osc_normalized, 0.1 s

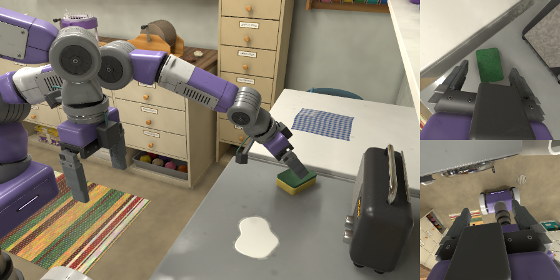R 424 67 199, 0 0 -100, 0 -100 0, 94. L 705 448 73, 50 39 -78, 65 -76 4, 94. Camera 793 -295 553, -34 80 -50, 92 40 0

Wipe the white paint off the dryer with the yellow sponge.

[0.000, 0.000, 0.000, 0.000, 0.000, 0.000, -1.00, 0.017, 0.007, -0.041, 0.000, 0.000, 0.000, -0.93]
